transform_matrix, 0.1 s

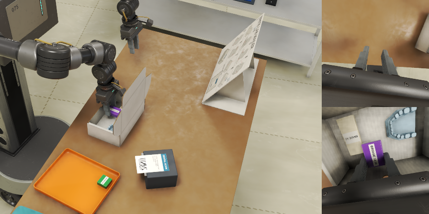R 525 -43 864, 12 0 -99, 4 -100 0, 39. L 480 240 971, 17 0 -98, 0 -100 0, 30. Base. Camera 1129 -1028 2067, -25 65 -71, 90 43 7
right matrix: 0.992 0.037 0.120 0.525 0.037 -0.999 0.001 -0.043 0.120 0.003 -0.993 0.864; gripper: 0.039
left matrix: 0.985 -0.005 0.174 0.480 -0.004 -1.000 -0.004 0.240 0.174 0.003 -0.985 0.971; gripper: 0.030
base: 0.000 0.000 0.000

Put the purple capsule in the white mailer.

right matrix: 0.991 0.037 0.126 0.525 0.036 -0.999 0.004 -0.043 0.126 0.001 -0.992 0.843; gripper: 0.036
left matrix: 0.985 -0.005 0.174 0.479 -0.004 -1.000 -0.004 0.241 0.174 0.004 -0.985 0.971
